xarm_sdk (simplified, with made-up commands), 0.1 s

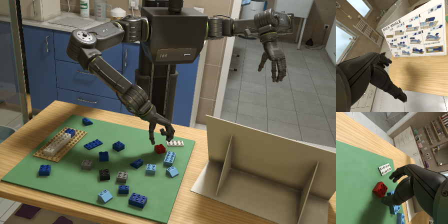R 524 -203 57, 26 4 -96, -13 99 1, 49, tips 13 9 104, 20 71 106, 6 70 105, -8 34 55, -18 33 50. L 541 191 303, 0 0 -100, -100 0 0, 81, tips 13 10 103, 18 -89 104, 3 -90 105, -11 -90 102, -24 -88 86. Base. Camera 1501 -614 742, -81 35 -47, 35 93 9
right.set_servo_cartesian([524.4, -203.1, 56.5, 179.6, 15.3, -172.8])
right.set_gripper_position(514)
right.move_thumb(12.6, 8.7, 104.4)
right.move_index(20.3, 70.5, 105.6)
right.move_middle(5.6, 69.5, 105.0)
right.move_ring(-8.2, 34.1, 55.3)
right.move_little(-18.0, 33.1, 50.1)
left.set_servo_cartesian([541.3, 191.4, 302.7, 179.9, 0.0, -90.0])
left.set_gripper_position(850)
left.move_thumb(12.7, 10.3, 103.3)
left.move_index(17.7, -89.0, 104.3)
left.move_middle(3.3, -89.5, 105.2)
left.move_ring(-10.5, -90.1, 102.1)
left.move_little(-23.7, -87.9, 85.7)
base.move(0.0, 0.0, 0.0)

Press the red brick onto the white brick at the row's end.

right.set_servo_cartesian([525.1, -204.4, 34.4, 179.6, 15.3, -172.8])
right.set_gripper_position(435)
right.move_thumb(12.6, 13.0, 104.4)
right.move_index(20.3, 66.2, 105.6)
right.move_middle(5.6, 64.7, 105.0)
right.move_ring(-8.1, 34.1, 55.0)
right.move_little(-17.8, 33.2, 50.2)
left.set_servo_cartesian([541.5, 191.4, 302.6, 179.9, -0.1, -90.0])
